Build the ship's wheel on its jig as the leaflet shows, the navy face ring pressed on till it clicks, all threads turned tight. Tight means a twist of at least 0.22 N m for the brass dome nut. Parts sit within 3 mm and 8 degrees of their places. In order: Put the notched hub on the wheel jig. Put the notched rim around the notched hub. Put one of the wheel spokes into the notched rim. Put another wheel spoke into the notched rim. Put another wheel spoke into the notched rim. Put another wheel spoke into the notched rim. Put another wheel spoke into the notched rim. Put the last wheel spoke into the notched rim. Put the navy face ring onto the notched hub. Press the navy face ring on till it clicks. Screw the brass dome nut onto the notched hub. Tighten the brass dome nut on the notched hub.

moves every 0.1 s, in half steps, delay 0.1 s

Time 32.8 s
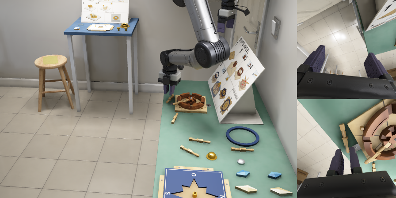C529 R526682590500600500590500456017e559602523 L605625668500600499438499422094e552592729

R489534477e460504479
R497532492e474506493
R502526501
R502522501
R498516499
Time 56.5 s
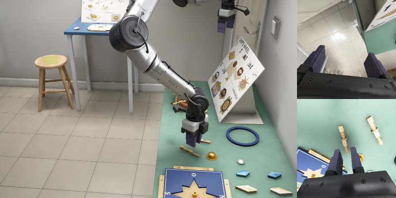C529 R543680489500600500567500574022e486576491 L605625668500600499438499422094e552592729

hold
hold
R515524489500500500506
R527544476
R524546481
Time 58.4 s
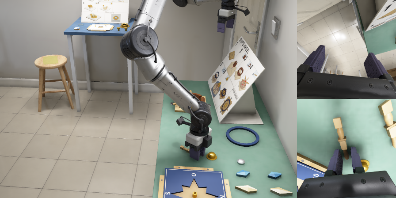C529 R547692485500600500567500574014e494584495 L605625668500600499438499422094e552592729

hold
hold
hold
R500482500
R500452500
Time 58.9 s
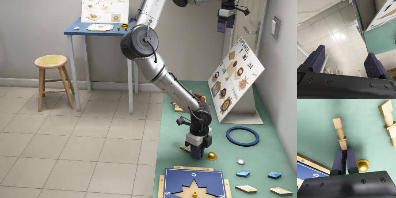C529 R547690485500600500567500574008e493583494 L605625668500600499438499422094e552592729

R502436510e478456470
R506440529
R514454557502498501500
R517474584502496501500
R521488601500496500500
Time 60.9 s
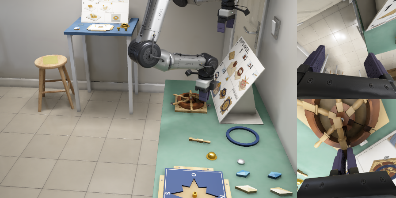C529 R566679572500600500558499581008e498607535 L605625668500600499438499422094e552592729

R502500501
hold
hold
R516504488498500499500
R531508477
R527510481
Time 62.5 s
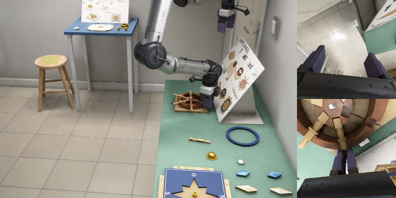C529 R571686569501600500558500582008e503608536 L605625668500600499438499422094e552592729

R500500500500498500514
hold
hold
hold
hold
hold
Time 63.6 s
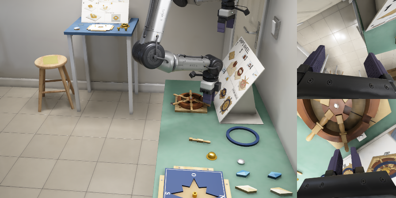C529 R570678567501600500556500583022e500606530 L605625668500600499438499422094e552592729

R481498412499488502500
R481498406500486500500
R478496406500484500500
R477496405500484500500
R480498405500486500500
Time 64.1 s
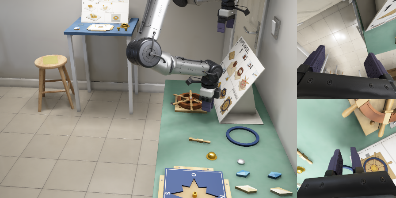C529 R565677543501600499544500590022e496596510 L605625668500600499438499422094e552592729

R480500405502486501500
R478504406502486501500
R480506411500486500500
R480510416500488500500
R484512430500490500500
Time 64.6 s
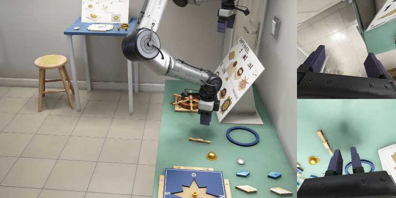C529 R559678517500600500532500595022e496584494 L605625668500600499438499422094e552592729

R489512448500492500500
R494510471500494500500
R496504489
R498500499
hold
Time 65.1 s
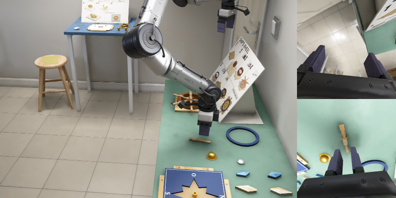C529 R557680507500600500527500596022e497581490 L605625668500600499438499422094e552592729

hold
R518524495500500500506
R533544489
R527546494
R507538498
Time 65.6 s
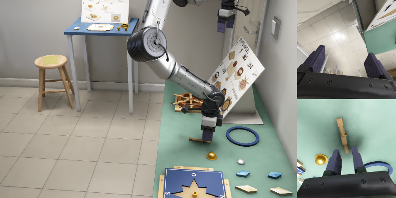C529 R561688506500600500527500596028e502586494 L606625668500600499438500422094e552592729

R497526500499500502500
R500514500
R503506500
hold
R498500499
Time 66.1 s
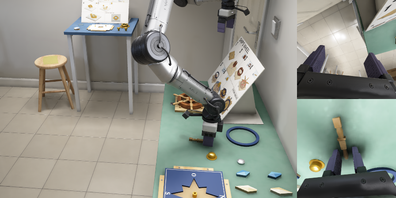C529 R561692506500600500527500596028e503589496 L605625668500600499438499422094e552592729

hold
hold
hold
R500500500500500500472
hold
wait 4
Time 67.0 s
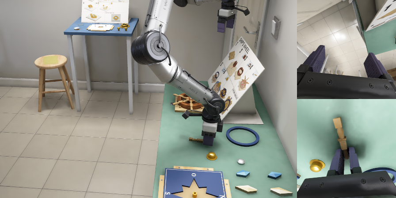C529 R561692506500600500527500596010e503589496 L605625668500600499438499422094e552592729

hold
hold
R500484500
R500454500
R501436508
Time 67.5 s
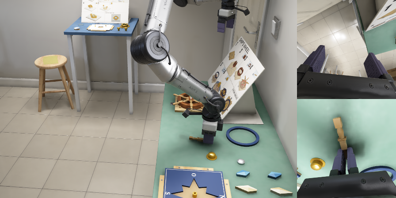C529 R561687506500600500527500596008e502586494 L605625668500600499438499422094e552592729

R502440525500496500500
R504456554500490500500
R507472580500482500500
R508486597500476500500
R508496600501476498500
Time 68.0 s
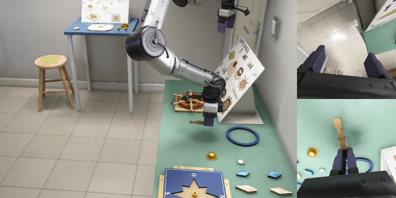C529 R562676522500600499514501599008e500586494 L605625668500600499438499422094e552592729

R507500599502476501500
R507500599502476501500
R508500600500476500500
R508500600500476500500
R509500599500476500500
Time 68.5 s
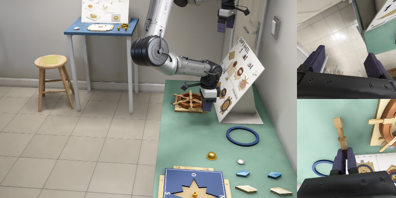C529 R565676550500600500491500600008e504596506 L605625668500600499438499422094e552592729

R508502597501476498500e527536548
R507502599503476500500
R507504599502476501500
R508506594500478500500
R507510589500478500500
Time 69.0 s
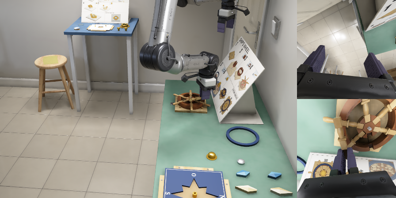C529 R567677576500600500469500595008e511606522 L605625668500600499438500422094e552592729

R505510573500482500500
R504508554500488500500
R502506531500492500500
R502502513
hold
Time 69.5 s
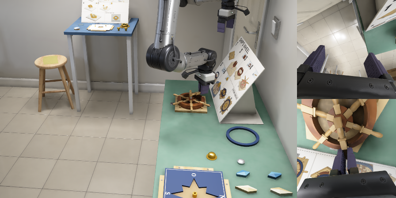C529 R568679589500600500459500591008e516610531 L605625668500600499438499422094e552592729

R498500499
hold
hold
R519504509500498500500
R535508518500496500500
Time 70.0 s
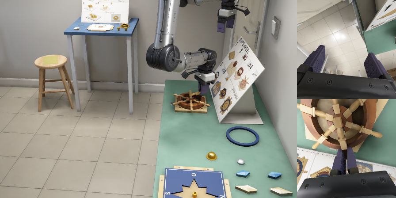C529 R569679590500600500458500591008e517610532 L605625668500600499438499422094e552592729

R529510515
R509514505
R497518497
R498516499
R502514501
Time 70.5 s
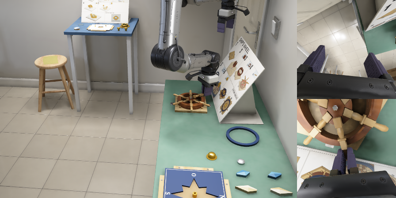C529 R573683591500600500457500590008e520611534 L605625668500600499438499422094e552592729

R502514501
R500514500
R500510500
hold
hold
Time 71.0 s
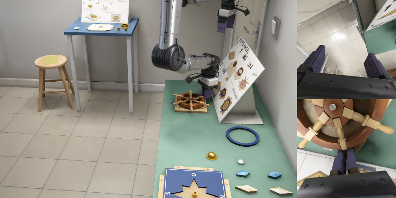C529 R573686592500600500457500590008e521611535 L605625668500600499438499422094e552592729

R500500500498500499514
hold
hold
hold
hold
hold
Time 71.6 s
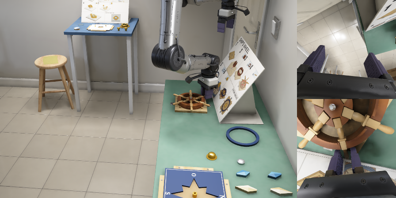C529 R573686592501600499457501590022e521611536 L605625668500600499438499422094e552592729

R500496500
R500470500
R500446494500498500500
R498458466500486500500
R495484432499472502500
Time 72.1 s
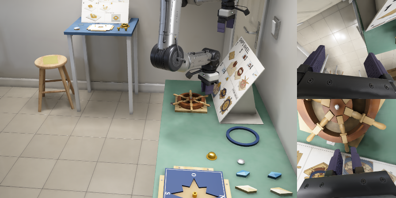C529 R573678589501600500453501588022e519610530 L605625668500600499438499422094e552592729

R495496405500462503500
R496496395502456501500e514458396
R497496391500456500500e517450395
R500496391500456500500
R504498392502454501500
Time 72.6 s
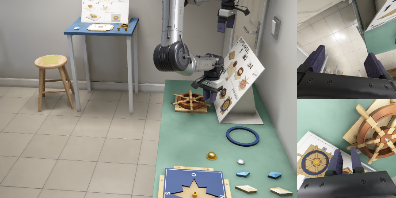C529 R572677561500600500423501563022e523598504 L605625668500600499438499422094e552592729

R508498393500456500500
R517498393500456500500
R523498395500456500500
R530502396500456500500
R532504400502456501500
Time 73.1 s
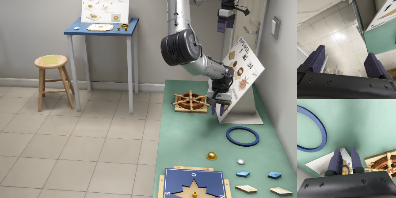C529 R577677531500600500403500525022e529583485 L605625668500600499438499422094e552592729

R532508406500458500500
R530512414500462500500
R523514435500470500500
R515510455500480500500
R508506478500490500500
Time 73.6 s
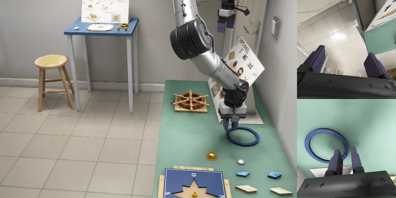C529 R583680511500600501400500494022e534576480 L605625668500600499438499422094e552592729

hold
hold
hold
R500522518499500502514
R498544533
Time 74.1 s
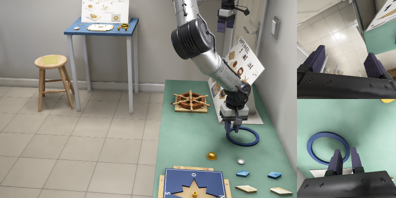C529 R584682511500600500400500493022e535577481 L605625668500600499438499422094e552592729

R498548530
R499540510498500499500
R501526498
R500514500
R500506500
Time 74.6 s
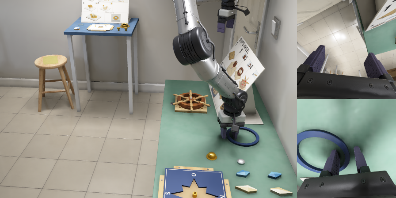C529 R584691515500600500400500493036e536584487 L605625668500600499438499422094e552592729

hold
hold
hold
R500500500500500500464
hold
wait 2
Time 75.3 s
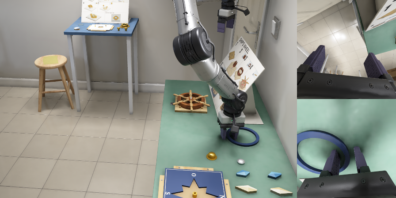C529 R584691515500600500400500493027e536584487 L605625668500600499438499422094e552592729

hold
hold
hold
hold
R500494500
R500468500
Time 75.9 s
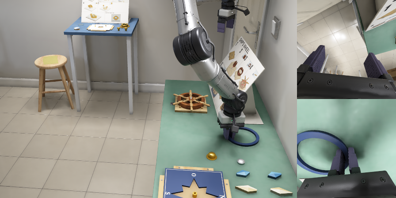C529 R584691515500600500400500493013e536584487 L605625668500600499438499422094e552592729

R497442500
R482436500
R459446504
R430464508
R410482509
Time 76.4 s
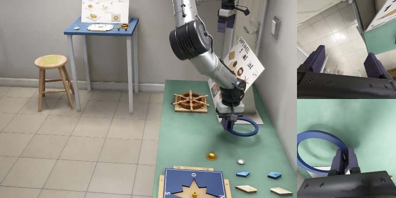C529 R578677516500600499400500493013e530574478 L605625668500600499438499422094e552592729

R399494510502496501500
R399500512502488501500
R404500525500466500500
R412500540500444500500
R432500563502434501500
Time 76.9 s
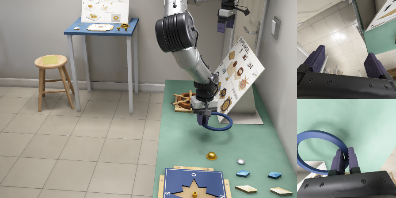C529 R551676520500600500403500474013e520569475 L605625668500600499438499422094e552592729

R459500584502432501500
R489500597500432500500
R511502600500434500500
R522502599500434500500
R525504596500434500500
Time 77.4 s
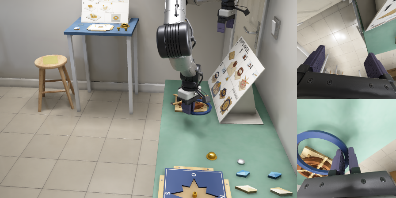C529 R545676545500600500439499421013e525582485 L605625668500600499438499422094e552592729

R524506591502438501500
R521508582502444501500
R517508563501456498500
R511506545501470498500
R506504521500484500500
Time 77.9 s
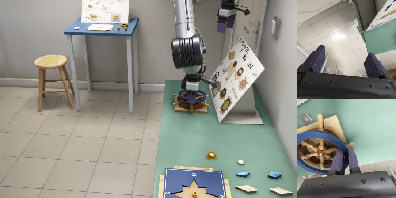C529 R551678566500600500486500401013e536593497 L605625668500600500438500422094e552592729

hold
hold
hold
hold
R500508500
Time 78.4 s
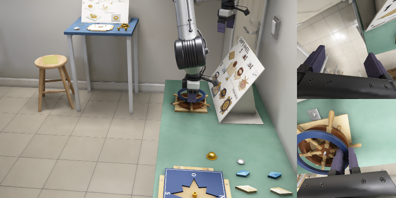C529 R551678568500600500490500401013e536593497 L605625668500600499438499422094e552592729

R498516499498500499500
R499518502
R499514502
R500510500
R500508497
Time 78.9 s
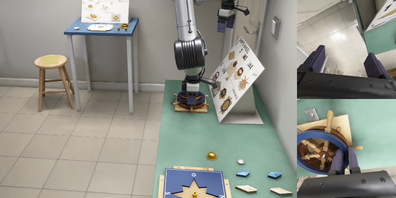C529 R551682568500600499490499401013e536594499 L605625668500600499438499422094e552592729

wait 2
R500500500
hold
R500500500500500500540
R500502500500500500540
R500502500500500500540
R500500500500500500540
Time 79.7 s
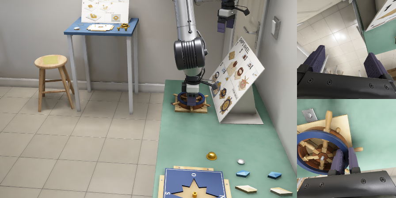C529 R551683568501600500490500401020e536595499 L605625668500600499438499422094e552592729

R500498500500500500540
R500498500500500500540
R500494500500500500540
R500478500500500500540
R502464504500500500533
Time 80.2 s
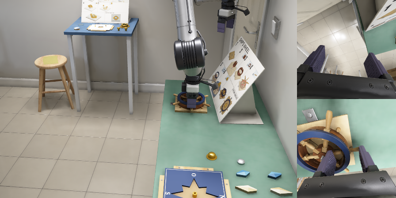C529 R551681568500600500490500401065e536594498 L605625668500600499438499422094e552592729

R504472532
R507488562502500501500
R508502570
R505512555
R501518530
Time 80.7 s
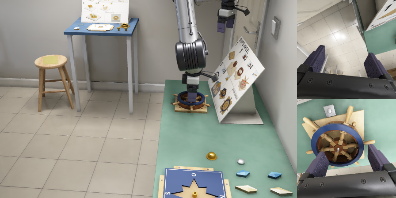C529 R553677580500600500490500401094e538599507 L605625668500600500438500422094e552592729

R499518510
R500518500
R500516500
R500514500
R500516500
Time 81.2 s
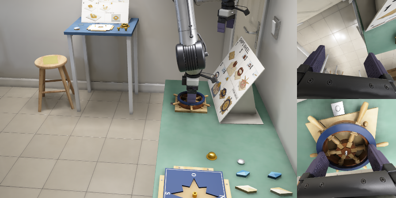C529 R553681582500600500490500401093e538601509 L605625668500600499438499422094e552592729

R500520500
R500520500
R500522500
R500520500
R500508500
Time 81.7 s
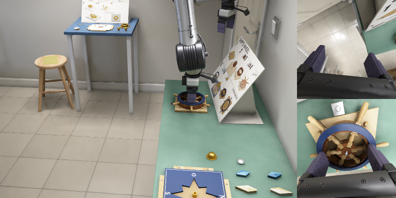C529 R553681582500600500490500401093e539601509 L605625668500600499438499422094e552592729

R500498500
R500496500
hold
hold
hold
R500500500500500500481
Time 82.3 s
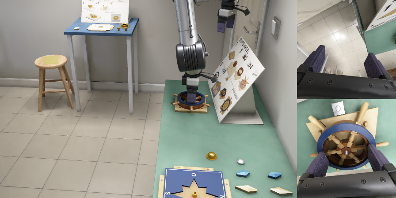C529 R553681582500600500490500401094e539601509 L605625668500600499438499422094e552592729

hold
hold
hold
hold
hold
R500504500
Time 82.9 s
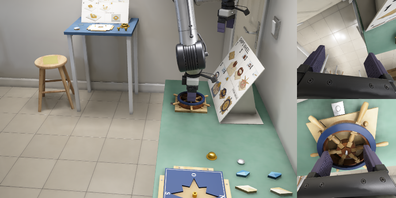C529 R553681582500600500490500401075e539601509 L605625668500600499438499422094e552592729

R500512500
R500512500
R500506500
hold
hold
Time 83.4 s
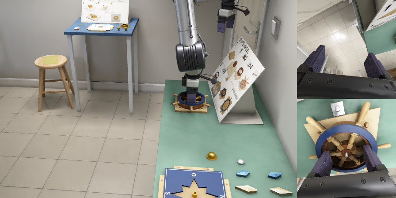C529 R553683582500600500490500401075e539601510 L605625668500600499438499422094e552592729

R500500500500500500510
hold
hold
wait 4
R500496500
R500494500
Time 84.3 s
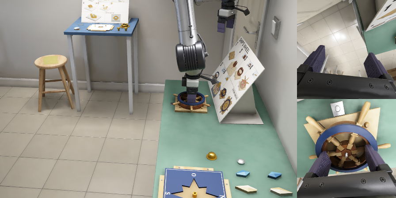C529 R553683582500600500490500401083e539601510 L605625668500600499438499422094e552592729

hold
R500498500
hold
hold
R500502500
R500506500
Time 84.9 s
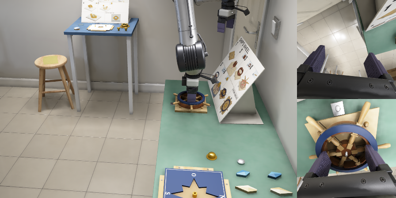C529 R553682582500600500490500401083e539601509 L605625668500600499438499422094e552592729

hold
hold
hold
R500500500500500500490
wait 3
R500500500500500500494
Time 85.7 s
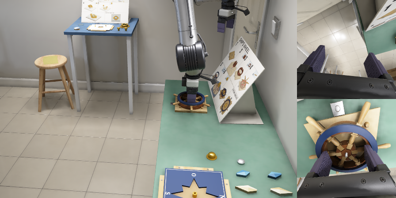C529 R553683582500600500490500401073e539601510 L605625668500600499438499422094e552592729

hold
R500484500
R500454500
R503450481
R507476453
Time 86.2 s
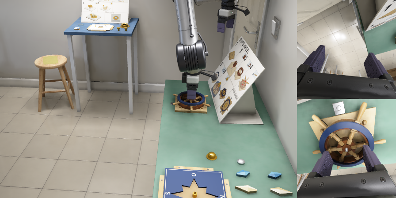C529 R553675581500600500490500401072e539599506 L605625668500600499438499422094e552592729

R511496424
R512502407
R515502401
R515502401
R513502403
